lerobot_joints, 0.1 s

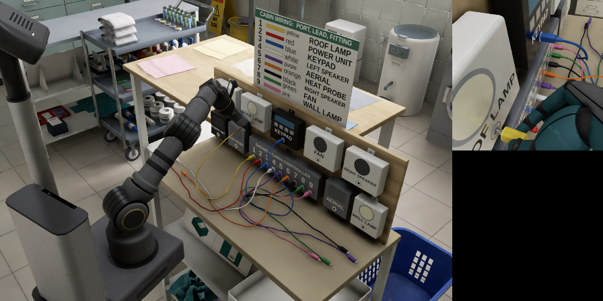R joints 21 47 51 67 108 -72 -19, 663 -10 210, 70 12 -70, -25 -88 -40, 1, tips 13 29 104, 13 48 105, 6 38 54. Torso joints 574. Base. Camera -546 -762 1054, 68 48 -56, 57 -82 -1
{"j1.pos": 21.3, "j2.pos": 47.0, "j3.pos": 51.3, "j4.pos": 67.0, "j5.pos": 108.3, "j6.pos": -72.2, "j7.pos": -19.2, "grip.pos": 2, "thumb_x.pos": 12.7, "thumb_y.pos": 29.0, "thumb_z.pos": 104.1, "index_x.pos": 13.5, "index_y.pos": 48.0, "index_z.pos": 105.4, "middle_x.pos": 5.7, "middle_y.pos": 37.9, "middle_z.pos": 53.7, "t1.pos": 573.7, "forward.pos": 0.0, "left.pos": 0.0, "turn_left.pos": 0.0}

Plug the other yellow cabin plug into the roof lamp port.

{"j1.pos": 18.1, "j2.pos": 49.9, "j3.pos": 50.3, "j4.pos": 60.6, "j5.pos": 108.6, "j6.pos": -76.0, "j7.pos": -19.8, "grip.pos": 0, "thumb_x.pos": 17.6, "thumb_y.pos": 58.1, "thumb_z.pos": 89.1, "index_x.pos": 19.5, "index_y.pos": 18.3, "index_z.pos": 88.5, "middle_x.pos": 5.7, "middle_y.pos": 37.4, "middle_z.pos": 53.8, "t1.pos": 573.7, "forward.pos": 0.1, "left.pos": -0.1, "turn_left.pos": 0.0}
